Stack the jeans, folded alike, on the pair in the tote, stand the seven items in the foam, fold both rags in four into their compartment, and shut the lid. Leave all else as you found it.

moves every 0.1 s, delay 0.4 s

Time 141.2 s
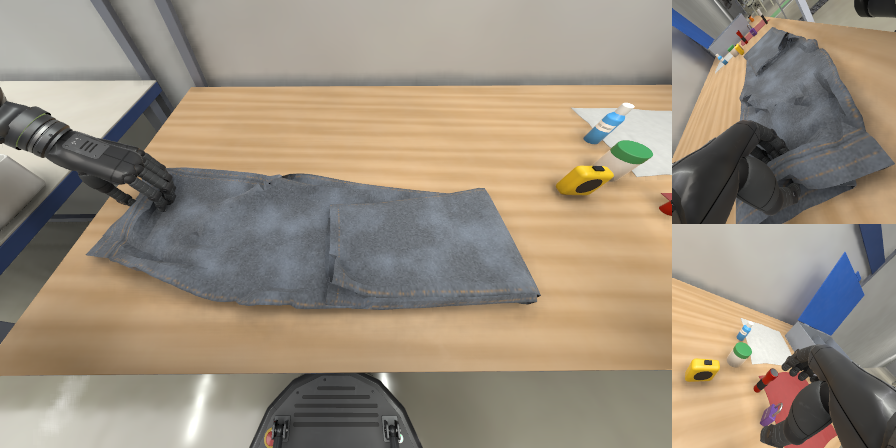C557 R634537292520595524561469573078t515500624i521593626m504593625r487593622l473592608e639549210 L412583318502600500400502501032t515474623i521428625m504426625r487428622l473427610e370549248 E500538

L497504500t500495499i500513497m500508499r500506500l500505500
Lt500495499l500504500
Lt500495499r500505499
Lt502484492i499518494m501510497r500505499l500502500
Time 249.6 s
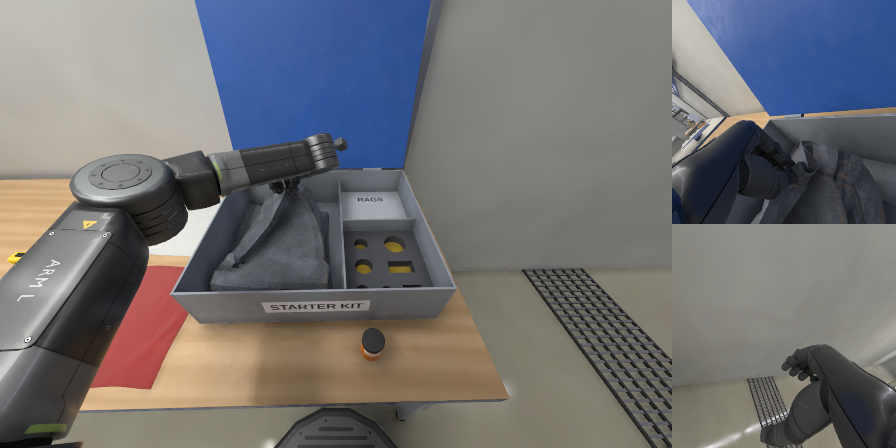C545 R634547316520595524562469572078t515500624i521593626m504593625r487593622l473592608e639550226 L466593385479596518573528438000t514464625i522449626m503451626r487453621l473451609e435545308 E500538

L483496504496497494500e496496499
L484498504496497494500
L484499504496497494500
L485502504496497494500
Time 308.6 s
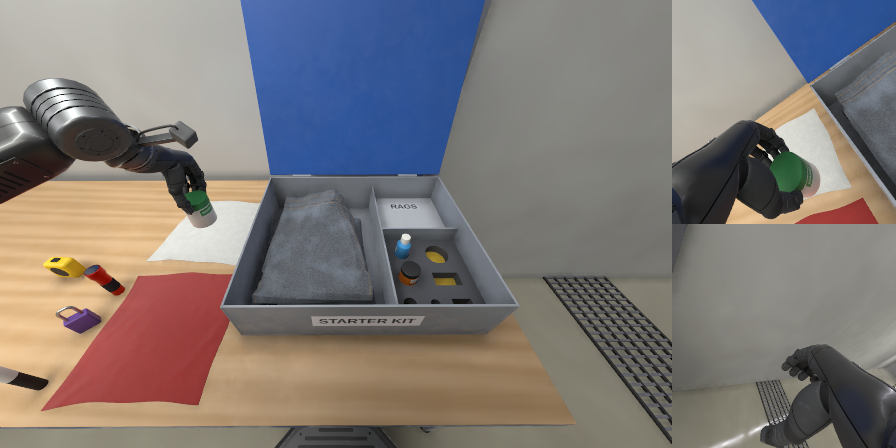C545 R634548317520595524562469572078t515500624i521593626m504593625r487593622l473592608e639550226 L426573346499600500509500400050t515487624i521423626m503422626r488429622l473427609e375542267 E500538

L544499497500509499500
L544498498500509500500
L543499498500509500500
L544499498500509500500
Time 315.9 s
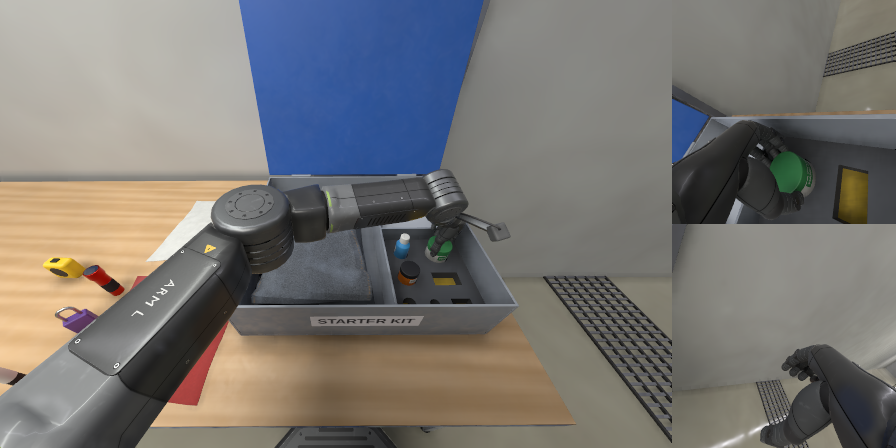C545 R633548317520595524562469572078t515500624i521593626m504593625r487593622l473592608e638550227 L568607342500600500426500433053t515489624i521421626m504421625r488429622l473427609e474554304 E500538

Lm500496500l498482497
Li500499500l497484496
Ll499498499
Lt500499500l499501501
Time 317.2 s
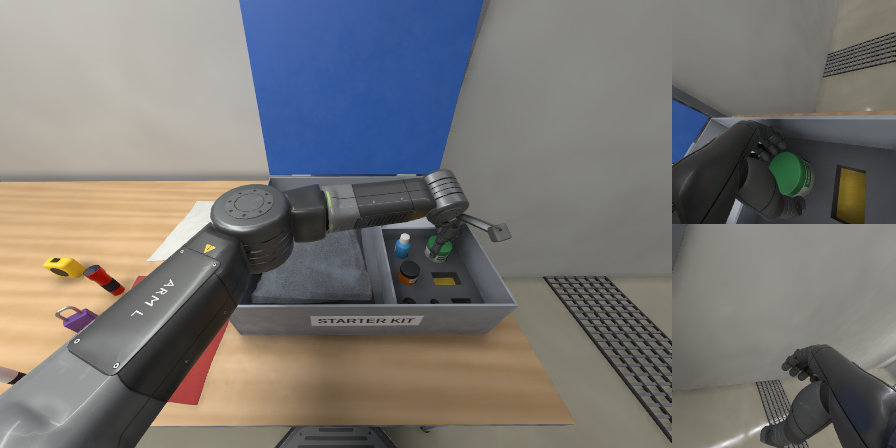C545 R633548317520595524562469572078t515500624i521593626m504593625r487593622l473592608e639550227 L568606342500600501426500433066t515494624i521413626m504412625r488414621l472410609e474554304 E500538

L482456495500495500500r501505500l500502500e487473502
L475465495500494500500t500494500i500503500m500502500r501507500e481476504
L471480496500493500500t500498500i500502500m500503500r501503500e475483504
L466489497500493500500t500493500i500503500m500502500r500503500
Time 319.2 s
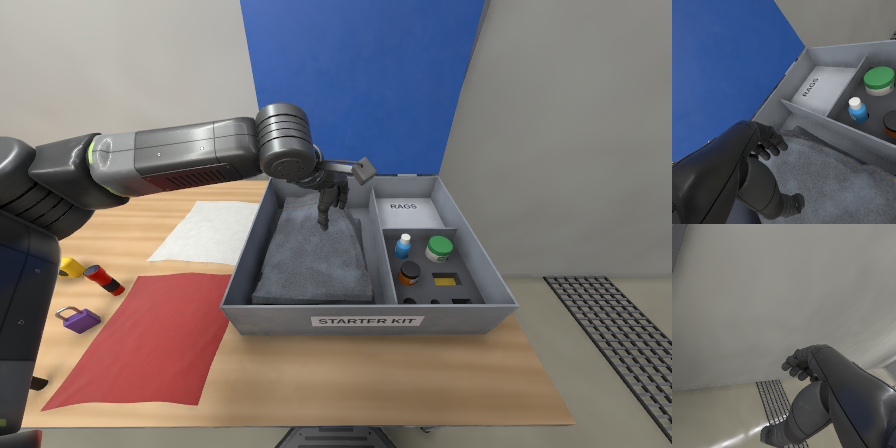C545 R634548317520595524562469572078t515500624i521593626m504593625r487593622l473592608e639550226 L500579340500600500459500409062t515491624i521414626m504414625r487414621l472412609e412537300 E500538

L452500499500496501500
L452501498500496500500
L451500498500495500500
L452500499500495500500
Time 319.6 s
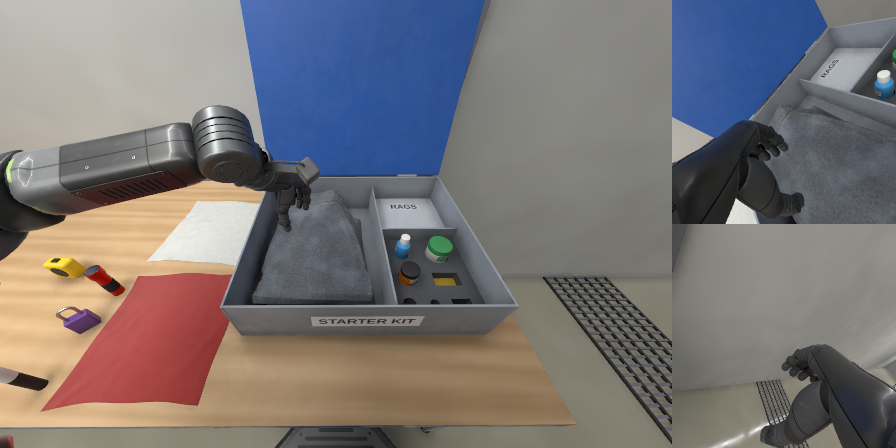C545 R634548317520595524562469572078t515500624i521593626m504593625r487593622l473592608e639550226 L478579340500600499468499405060t515490624i521416626m504415625r487415621l472413609e397540291 E500538

L452500499500496500500
L453501499500496500500e478505469
L452501499500496500500e480503468
L452501499500495500500
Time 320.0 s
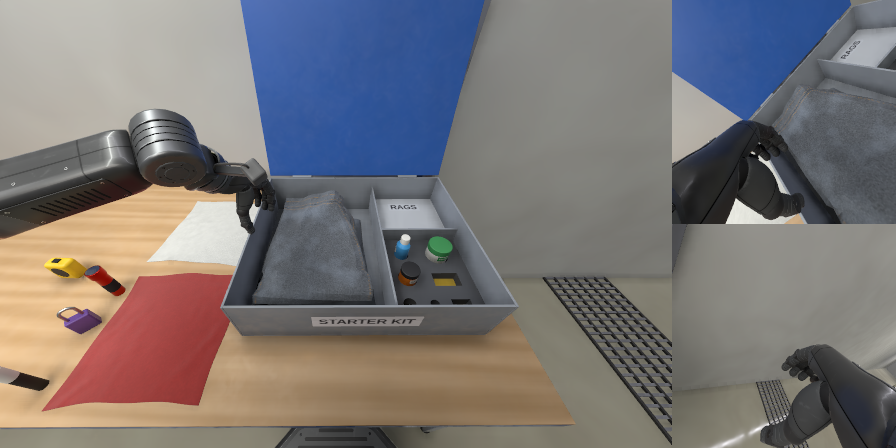C545 R634548317520595524562469572078t515500624i521593626m504593625r487593622l473592608e639550226 L458580339500600500474500404060t515491624i521416626m504415625r487415621l472413609e384543280 E500538

L452500499500495500500
L452502498500495501500
L452502499500496501500
L452501499500496500500
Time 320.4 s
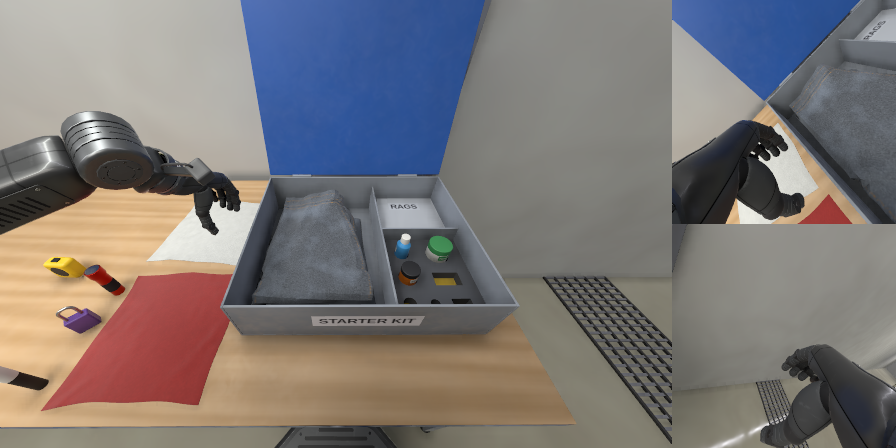C545 R634548317520595524562469572078t515500624i521593626m504593625r487593622l473592608e639550226 L439580339500600500479500402060t515491624i521416626m504415625r487415621l472413609e375545267 E500538

L452501499500495500500t500499500r500502500l500501500
L453502499500495500500t500494500i500503500m500502500
L453502499500496500500t500499500i500501500m500501500
L452501499
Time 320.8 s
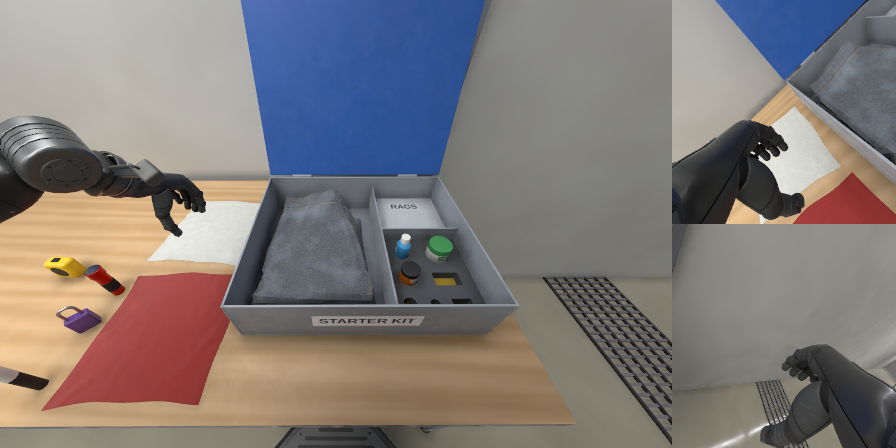C545 R634548317520595524562469572078t515500624i521593626m504593625r487593622l473592608e639550226 L420581339500600500486500401060t515491624i521416626m504415625r487415621l472413609e369548255 E500538

L451502499500498500500
L450503500
L449503500
L449503499500499501500
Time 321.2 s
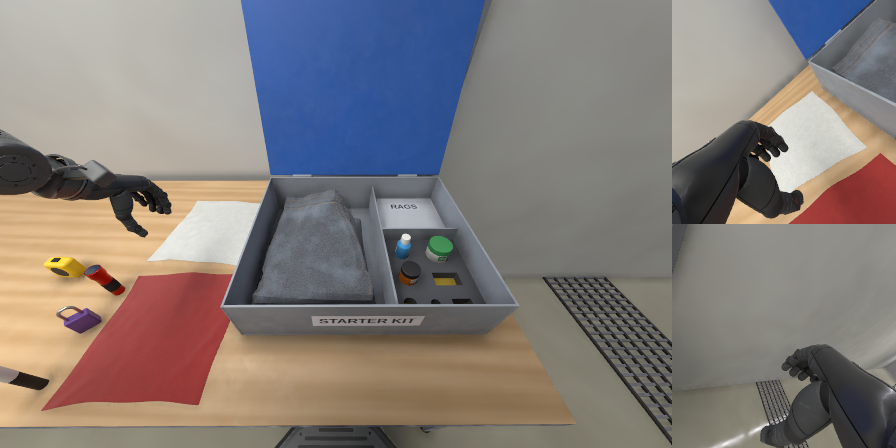C545 R634548317520595524562469572078t515500624i521593626m504593625r487593622l473592608e639550226 L403582338500600500491500400056t515487625i521417626m504417625r487416621l473414609e366550246 E500538

L450504499
L450505499500498500500
L450505499
L451506499
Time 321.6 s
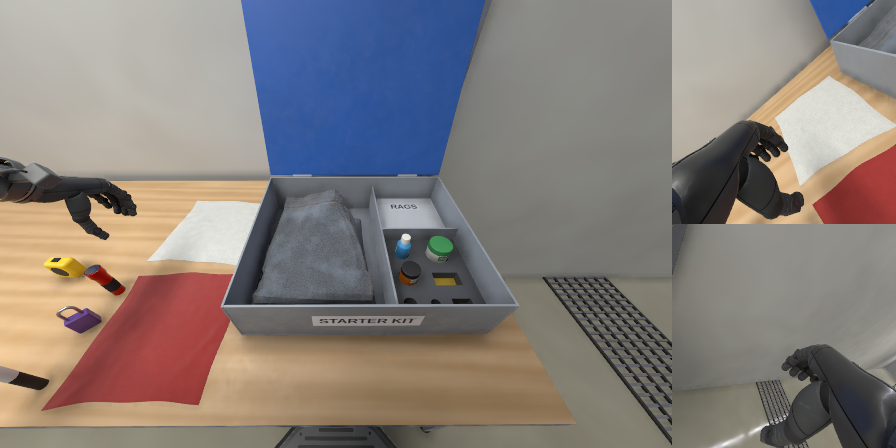C545 R634548317520595524562469572078t515500624i521593626m504593625r487593622l473592608e640550226 L380583338501600500493500400058t515489624i521417626m504417625r487416621l473414609e365552240 E500538

L453506500500499501500
L456508500
L459509500500499501500e501498511
L461510499500499500500e501496512
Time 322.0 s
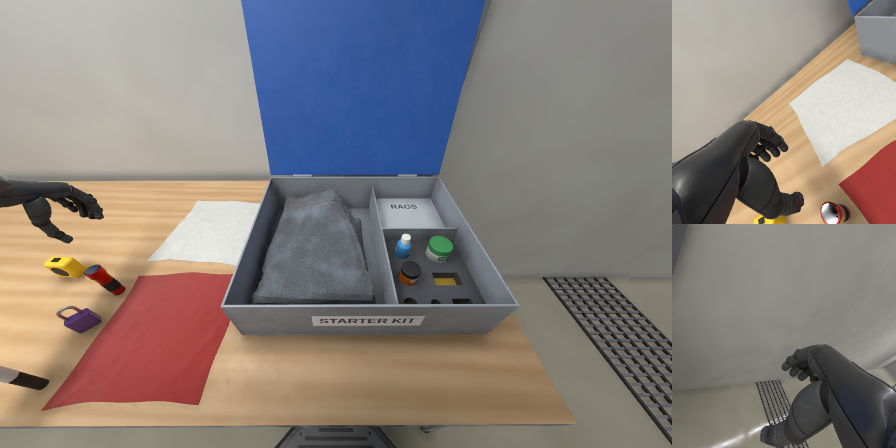C545 R634548317520595524562469572078t515500624i521593626m504593625r487593622l473592608e640550226 L362585338501600499495499400058t515489624i521417626m504417625r487416621l473414609e365552239 E500538

L463512500
L467520500500499501500
L471527501
L475531500
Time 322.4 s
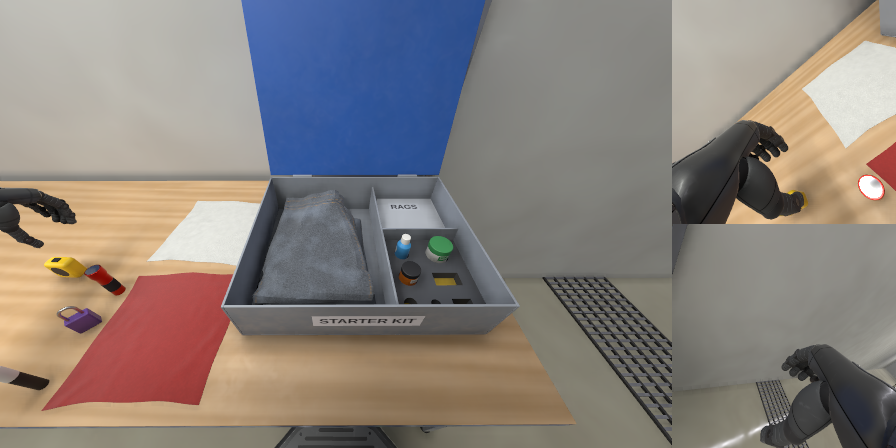C545 R634548317520595524562469572078t515500624i521593626m504593625r487593622l473592608e640550226 L342589338500600499496499400058t515489624i521417626m504417625r487416621l473414609e366552242 E500538

L480529500
L487522500
L492514500
L497506500
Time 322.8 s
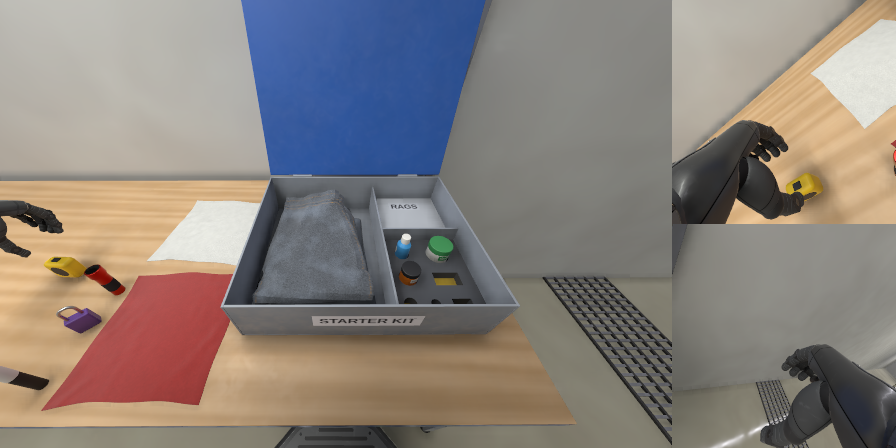C545 R634548317520595524562469572078t515500624i521593626m504593625r487593622l473592608e640550226 L328598337500600499497499400058t515489624i521417626m504416625r487416621l473414609e367552249 E500538

hold
hold
hold
hold
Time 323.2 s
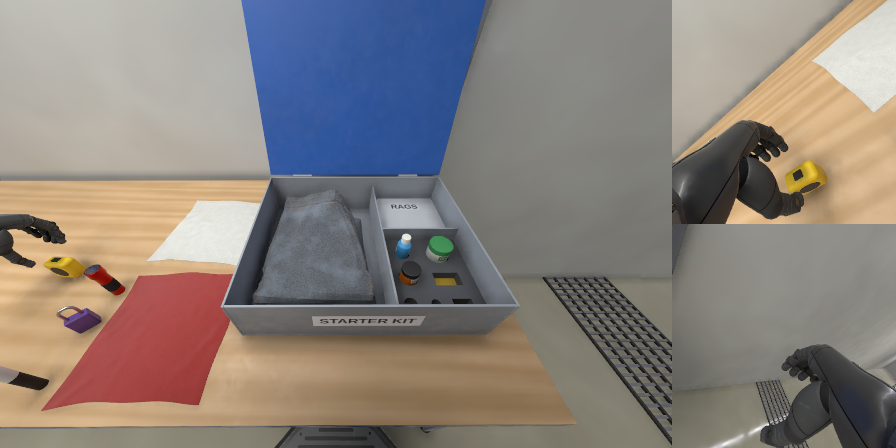C545 R634548317520595524562469572078t515500624i521593626m504593625r487593622l473592608e640550226 L323606337500600499497499400058t515489624i521417626m504417625r487416621l473414609e369555255 E500538

hold
L502499501
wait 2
L501500500r500501500l500502500
L501504500t500499500i500501500r500503500l500503500
L501509499t501492500i500504500m500502500
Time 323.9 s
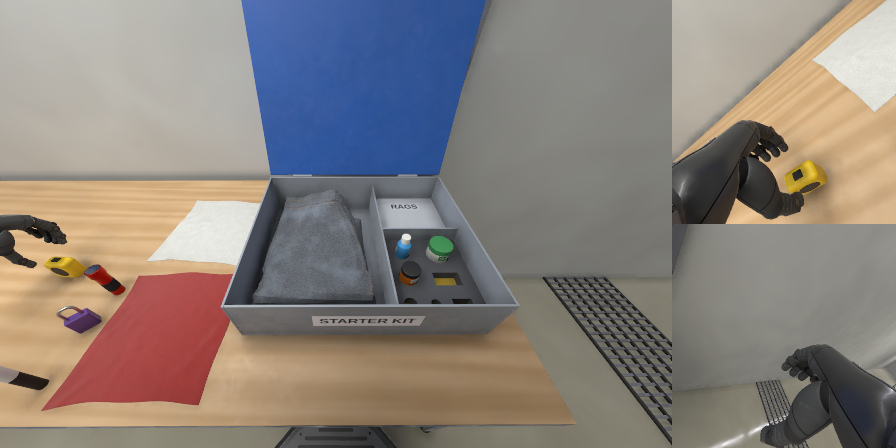C545 R634548317520595524562469572078t515500624i521593626m504593625r487593622l473592608e640550226 L323607338500600499497499400058t515489624i521417626m504417625r487416621l473414609e369555255 E500538

L501513499500501500500t500499500i500501500m500501500
L502515499t500492500i500505500m500503500
L502516500501501500500t500502500i500501500
L501516499
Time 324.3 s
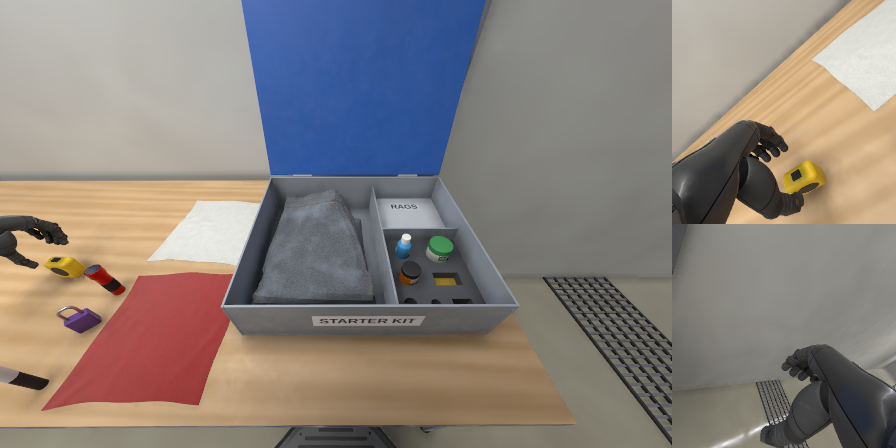C545 R634548317520595524562469572078t515500624i521593626m504593625r487593622l473592608e640550226 L323608338500600499497499400057t515489624i521417626m504417625r487418621l473417609e369556255 E500538

L501514499i500499500
L501510499i500499500
L501505500
hold
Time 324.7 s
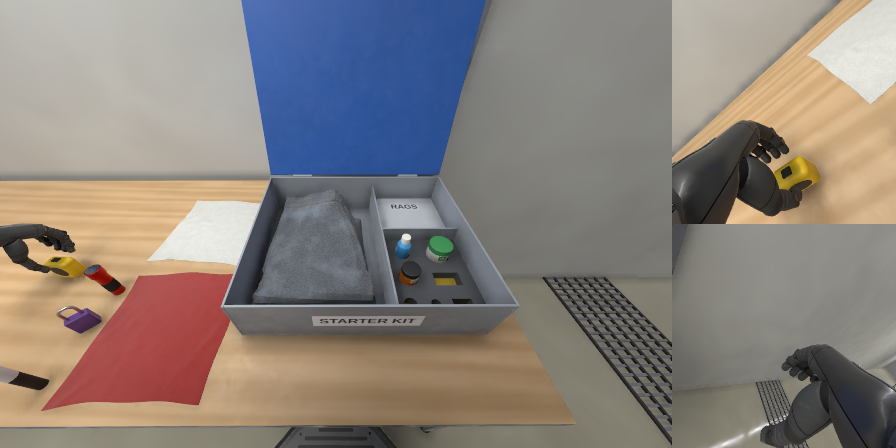C545 R634548317520595524562469572078t515500624i521593626m504593625r487593622l473592608e640550226 L324615337500600500496500400049t515484625i521421626m504419625r487419621l473417609e369558255 E500538

hold
hold
Lt500495500i500505500m500505500r500505500l500506500
hold
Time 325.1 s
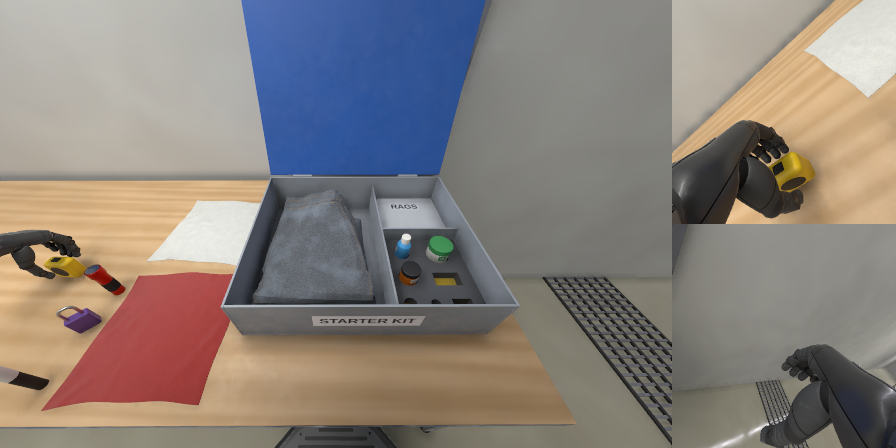C545 R634548317520595524562469572078t515500624i521593626m504593625r487593622l473592608e640550226 L324618337500600500496500400052t515487625i521420626m504420625r487419621l473417609e369560255 E500538

Lt500495500i500505500m500505500r500505500l500506500
Lt500496500i500506500m500505500r500505500l500506500
Lt500496500i500506500m500505500r500505500l500506500
Lt500496500i500506500m500505500r500505500l500506500
Lt500495500i500506500m500505500r500505500l500505500
Lt500495500i500506500m500505500r500505500l500505500
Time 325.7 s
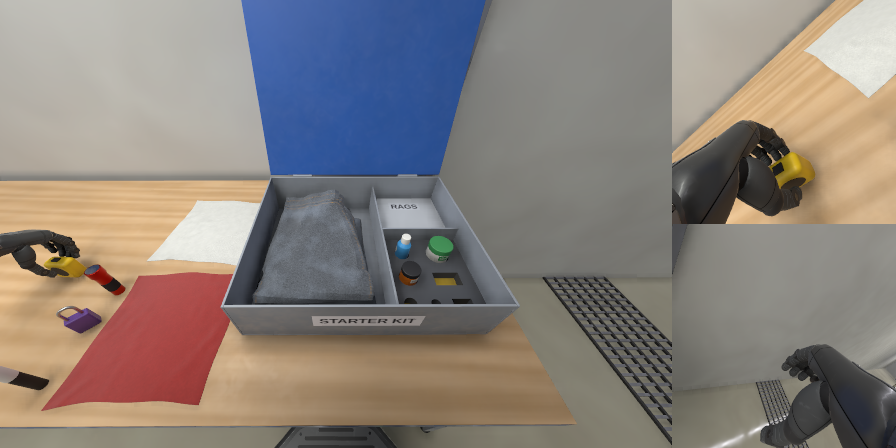C545 R634548317520595524562469572078t515500624i521593626m504593625r487593622l473592608e640550226 L324618337500600500496500400043t515482625i521425626m504424625r487424621l473423609e369560255 E500538

Lt499495500i500506500m500505500r500505500l500505500
Lt499500500i500501500m500502500r500505500l500505500
Lt500491498i500505498m500501499r500501500
Lt501483495i500508497m500502498r500501500
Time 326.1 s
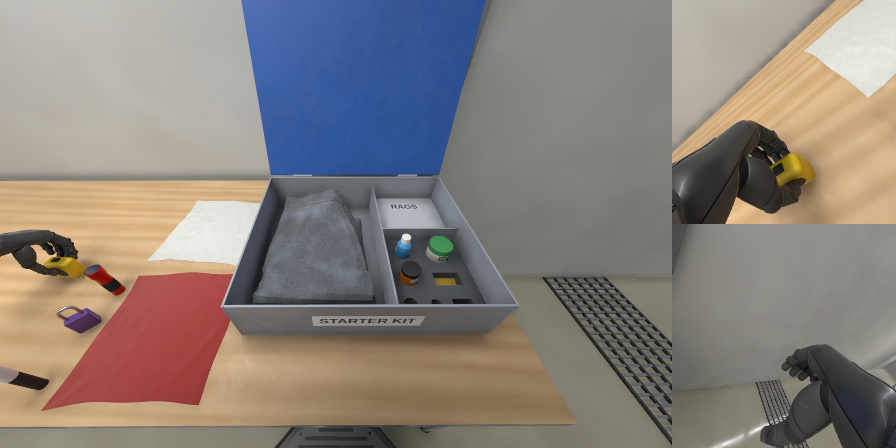C545 R634548317520595524562469572078t515500624i521593626m504593625r487593622l473592608e640550226 L324618337500600500496500400032t516478625i521431626m504430625r487430621l473430609e369560255 E500538

Lt502476493i499511496m500504498r501502499
Lt501479494
Li499513497m500505499
hold
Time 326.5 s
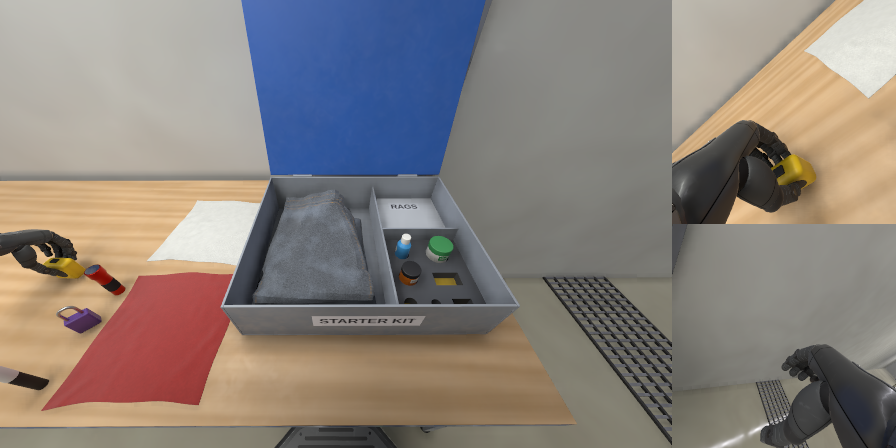C545 R634548317520595524562469572078t515500624i521593626m504593625r487593622l473592608e640550226 L324618337500600500496500400029t515478625i521434626m504433625r487434622l473436609e369560255 E500538

hold
hold
L501492500
L501484500
L502473500500500499500
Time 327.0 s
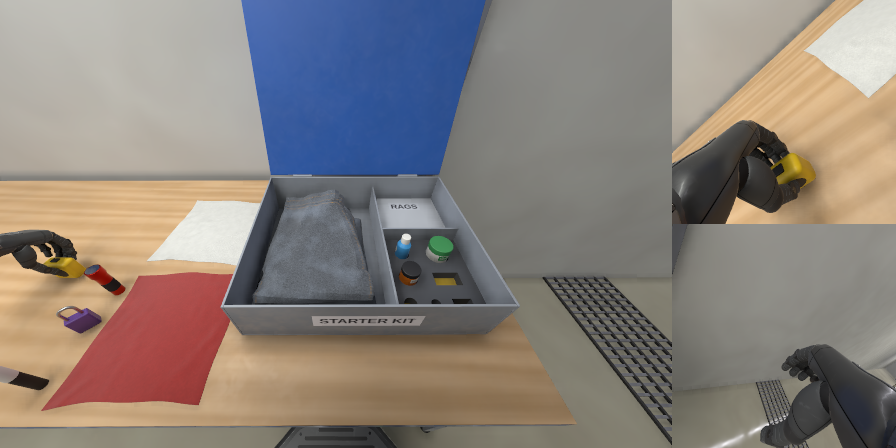C545 R634548317520595524562469572078t515500624i521593626m504593625r487593622l473592608e640550226 L324618337500600500496500400027t516475624i521433626m504433625r488433621l473437609e369560255 E500538

L504465500
L508458499
L514454499
L524454499
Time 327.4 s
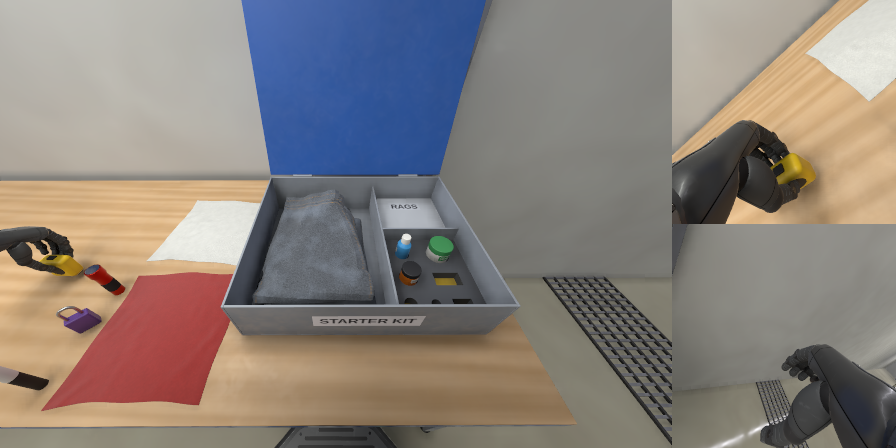C545 R634548317520595524562469572078t515500624i521593626m504593625r487593622l473592608e640550226 L324616337500600500496500400027t516475624i521433626m504433625r488433621l473437609e369559254 E500538

L532458498
L537466497500499500500
L538474497
L539481498
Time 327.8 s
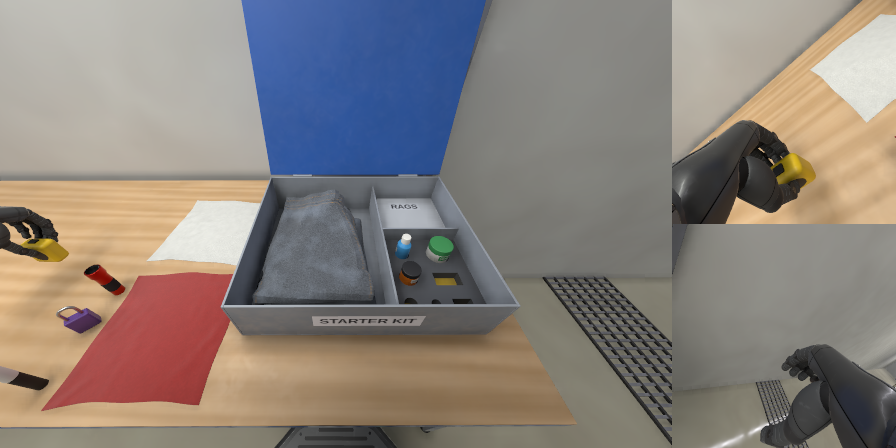C545 R634548317520595524562469572078t515500624i521593626m504593625r487593622l473592608e640550226 L328598337501600500496500400027t516475624i521433626m504433625r488433621l473437609e368554250 E500538

L540485498
L543487497
L545488497
L547489497
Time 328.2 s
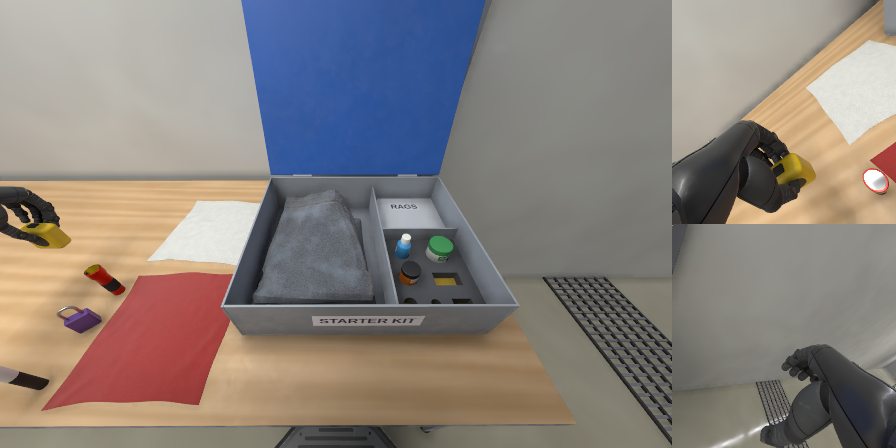C545 R634548317520595524562469572078t515500624i521593626m504593625r487593622l473592608e640550227 L341586336500600500497500400027t516475624i521433626m504433625r488433621l473437609e365552242 E500538

L548491497
L550492496
L551494496
L548496496t499480495i500513496
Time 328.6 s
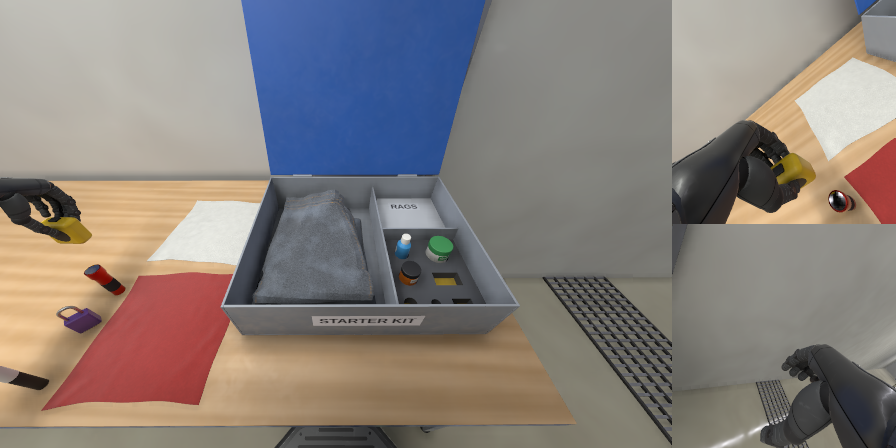C545 R634548317520595524562469572078t515500624i521593626m504593625r487593622l473592608e640550227 L360581335500600500497500400027t516475624i521433626m504433625r488433621l473437609e365552237 E500538

L542497497
L531498498
L522499498
L511499499
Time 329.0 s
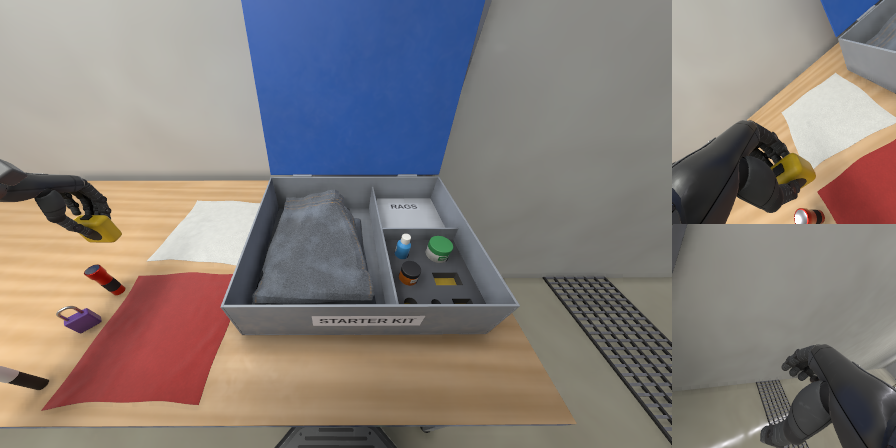C545 R634548317520595524562469572078t515500624i521593626m504593625r487593622l473592608e640550227 L380578333500600500497500400027t516475624i521433626m504433625r488433621l473437609e364552235 E500538

hold
hold
hold
L500499500500499500500
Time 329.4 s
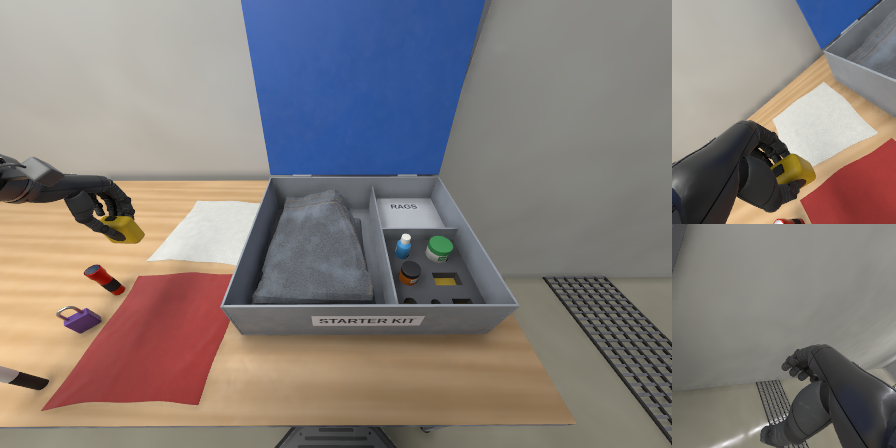C545 R634548317520595524562469572078t515500624i521593626m504593625r487593622l473592608e639550226 L392578332500600500497500400027t515475625i521434626m504433625r488433622l473437609e365552237 E500538

B500499500
B500491500
B500476500
B501462500
Lt501480494r500503499 B501458500
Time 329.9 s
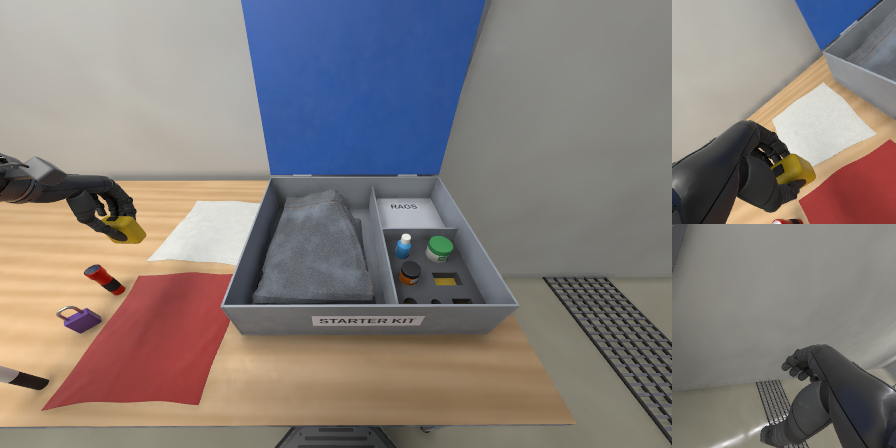C545 R634548317520595524562469572078t515500624i521593626m504593625r487593622l473592608e640550226 L393578332501600500497500400027t515475625i521434626m504433625r488433622l473437609e365552237 E500538

B501464500
B500479500
L491503500
hold
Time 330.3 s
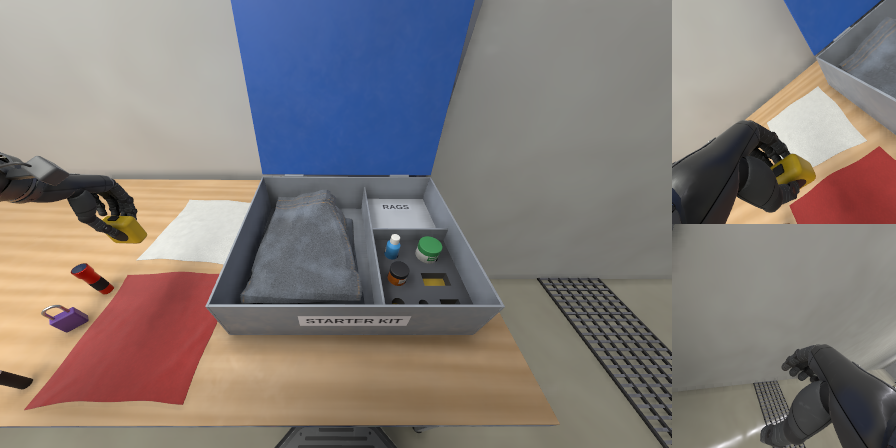C545 R635547317521595524561469572078t515500624i521593626m504593625r487593622l473592608e642549226 L394578332501600500498500400027t515475625i521434626m504433625r488433622l473437609e367552238 E500538

hold
hold
hold
hold
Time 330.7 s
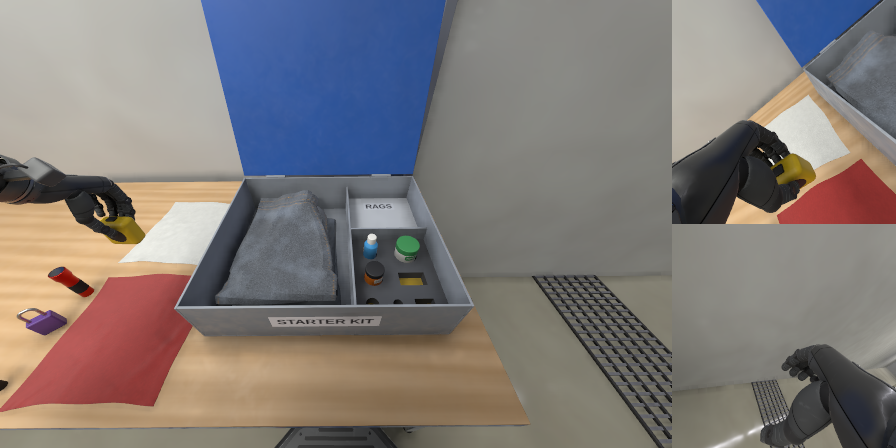C545 R632548317519595524562469573078t515500624i521593626m504593625r487593622l473592608e638550227 L391577332500600500498500400027t515475624i521434626m504433625r488433621l473437609e363552237 E500538

hold
hold
hold
hold
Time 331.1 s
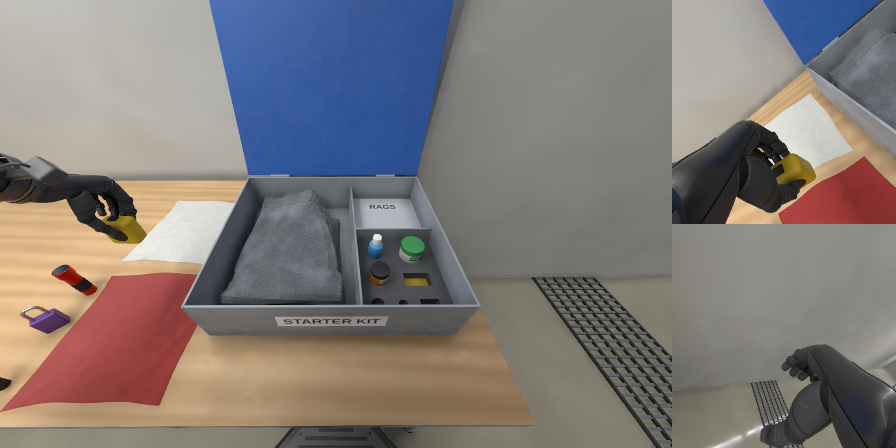C545 R634548317520595524562469572078t515500624i521593626m504593625r487593622l473592608e639550226 L393578332501600500498500400027t515475624i521434626m504433625r487433621l473437609e365552238 E500538

L507499500
L515498499
L524498498
L531498497
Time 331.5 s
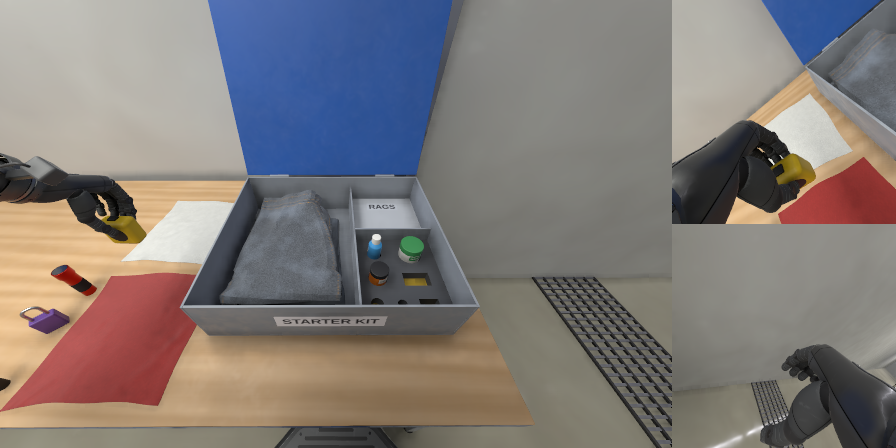C545 R634548317520595524562469572078t515500624i521593626m504593625r487593622l473592608e640550226 L393578332501600500498500400027t515475624i521434626m504433625r487433621l473437609e365552238 E500538

L539499497
L544499497
L545499497
L546498497t502480494
